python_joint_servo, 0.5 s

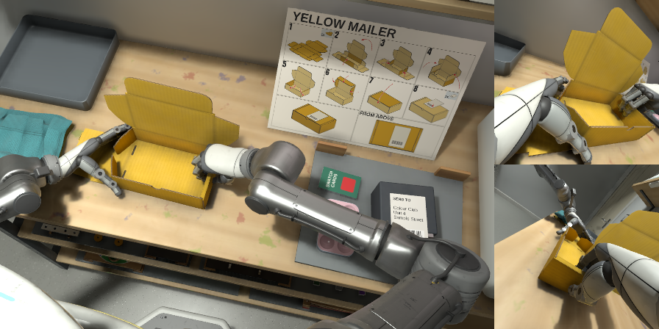R joints 37 48 -68 117 58 -32 -11, 501 -39 34, 8 24 -97, 18 95 25, 9, tips 16 37 133, 24 62 133, 6 64 133, -12 48 61. L joints -1 48 -35 116 59 -20 46, 485 160 31, -3 -87 -50, -100 3 0, 104, tips 9 9 133, 28 -155 105, 8 -149 124, -19 -157 105. Torso joints 803. Base. Camera 101 -188 969, 43 7 -90, 20 -98 2
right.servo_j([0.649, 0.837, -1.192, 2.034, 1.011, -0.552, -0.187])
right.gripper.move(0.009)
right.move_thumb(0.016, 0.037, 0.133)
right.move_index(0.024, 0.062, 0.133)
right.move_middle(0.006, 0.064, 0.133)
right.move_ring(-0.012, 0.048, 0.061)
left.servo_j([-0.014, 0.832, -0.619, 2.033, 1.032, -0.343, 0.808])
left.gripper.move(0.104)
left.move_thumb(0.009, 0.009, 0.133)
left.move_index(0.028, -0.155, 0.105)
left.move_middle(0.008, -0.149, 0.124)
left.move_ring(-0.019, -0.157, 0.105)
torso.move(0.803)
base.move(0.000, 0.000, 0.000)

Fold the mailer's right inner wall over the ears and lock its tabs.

right.servo_j([0.655, 0.844, -1.188, 2.039, 1.040, -0.552, -0.175])
right.gripper.move(0.000)
right.move_thumb(0.016, 0.045, 0.132)
right.move_index(0.025, 0.065, 0.134)
right.move_middle(0.006, 0.063, 0.133)
right.move_ring(-0.011, 0.047, 0.061)
left.servo_j([-0.024, 0.823, -0.611, 2.037, 1.016, -0.349, 0.816])
left.move_thumb(0.010, 0.000, 0.135)
left.move_index(0.028, -0.154, 0.105)
left.move_middle(0.007, -0.142, 0.128)
left.move_ring(-0.020, -0.157, 0.106)
